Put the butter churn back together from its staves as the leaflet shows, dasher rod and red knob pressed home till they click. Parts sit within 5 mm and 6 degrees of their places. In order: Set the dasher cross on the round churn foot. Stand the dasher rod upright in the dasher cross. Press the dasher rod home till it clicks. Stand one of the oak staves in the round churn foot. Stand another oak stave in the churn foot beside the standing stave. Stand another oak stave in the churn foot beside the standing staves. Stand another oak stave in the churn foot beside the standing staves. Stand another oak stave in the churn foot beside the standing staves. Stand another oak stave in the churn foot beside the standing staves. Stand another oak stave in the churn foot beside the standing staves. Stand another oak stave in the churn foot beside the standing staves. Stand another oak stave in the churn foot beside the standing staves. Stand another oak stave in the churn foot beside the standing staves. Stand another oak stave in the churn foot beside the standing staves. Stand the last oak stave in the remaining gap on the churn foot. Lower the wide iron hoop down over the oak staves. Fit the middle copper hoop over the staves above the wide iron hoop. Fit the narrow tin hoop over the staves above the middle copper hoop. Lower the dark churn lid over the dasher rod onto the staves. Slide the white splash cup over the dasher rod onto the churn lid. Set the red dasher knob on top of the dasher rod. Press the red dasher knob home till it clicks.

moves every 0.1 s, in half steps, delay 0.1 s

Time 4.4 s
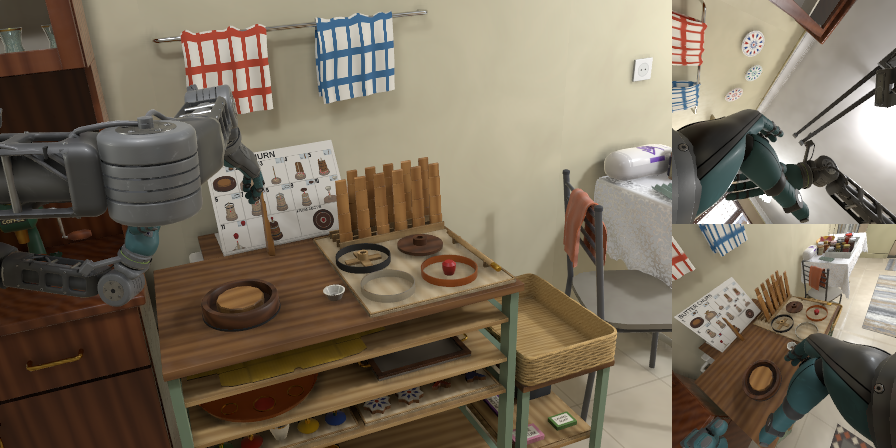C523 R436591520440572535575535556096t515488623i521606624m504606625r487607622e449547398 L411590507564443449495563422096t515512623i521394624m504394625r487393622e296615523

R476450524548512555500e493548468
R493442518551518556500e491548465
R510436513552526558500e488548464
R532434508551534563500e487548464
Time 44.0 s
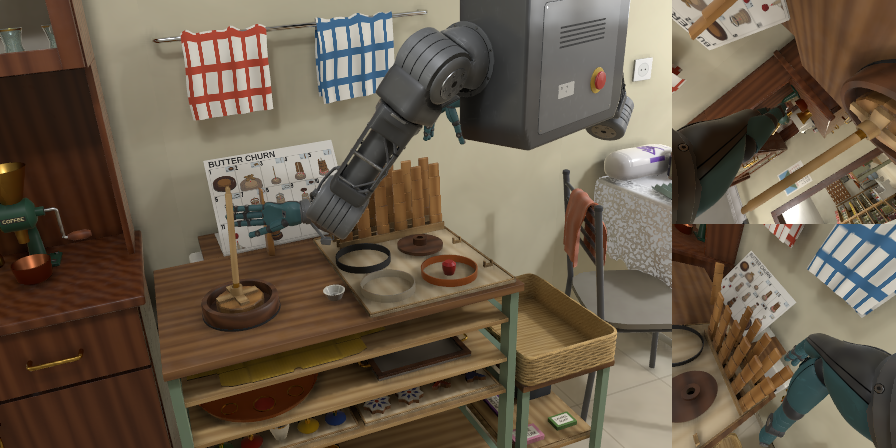C523 R569616667500600500424500565096t515488623i521606624m504606625r487607622e669599629 L436642583434500425575500434029t556396574i526357597m504348604r482358602e493607520

L475458489552494479500m500501500e474488457
L471450484563494475500m500496495
L468442481570492476500
L467444480573492477500
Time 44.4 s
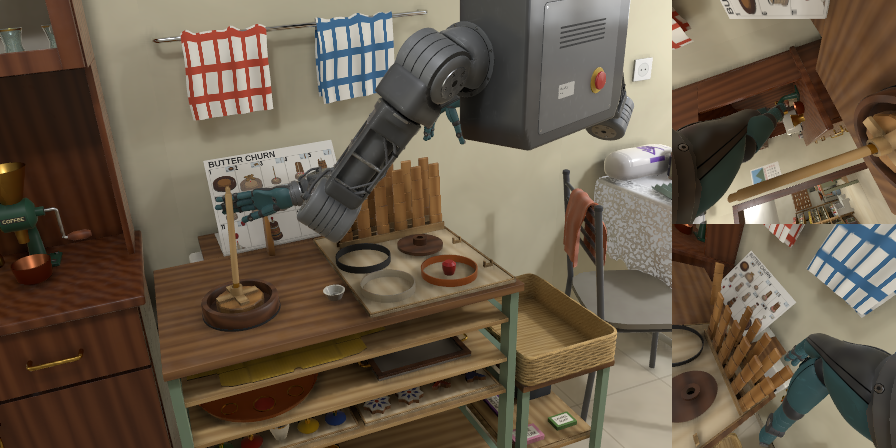C523 R569615667500600500424500565096t515488623i521606624m504606625r487607622e670599629 L431635581438535429578512438026t556396574i526357597m504352609r483358602e488605511

L467446480574492479500
L468448477575494482500m500501500
L467452475577494486500m500497496
L469462474575494491500
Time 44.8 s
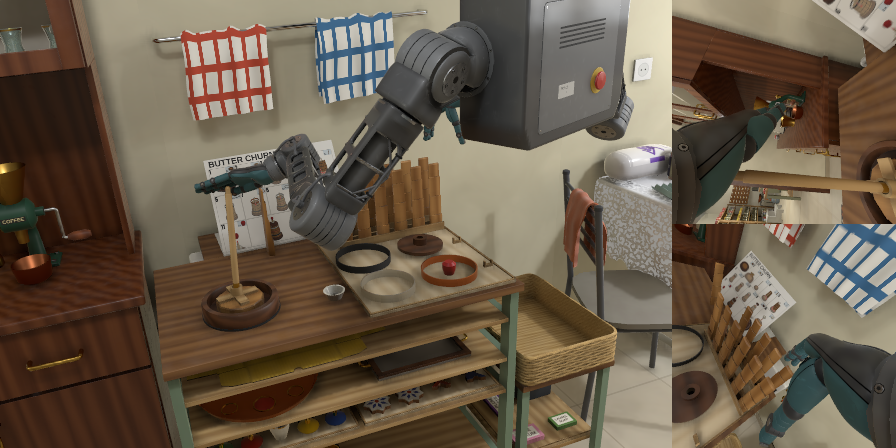C523 R569615667500600500424500565096t515488623i521606624m504606625r487607622e670599629 L426626579448570451583526450027t555396574i526357597m504350606r483358602e487604499

L470472476572494495500
L476486480563494499500
L481500482548496501500
L489518490533496501500e523504468
